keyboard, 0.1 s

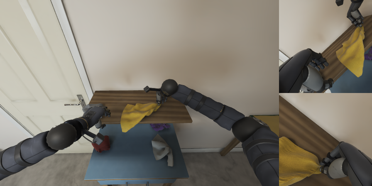R 122 474 507, 0 100 1, 1 -1 100, 0, tips 15 37 125, 21 49 125, 4 48 126, -12 47 122, -28 49 109. L -167 433 337, 11 91 39, -24 41 -88, 36, tips 15 -21 124, 21 -72 126, 4 -72 125, -12 -72 121, -28 -74 109. Base. Head 0 38. Camera 1637, 0 62 79, 100 0 0

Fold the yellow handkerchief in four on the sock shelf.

R> d4 q1 L> d1 r4 w4 k2 q1 x1
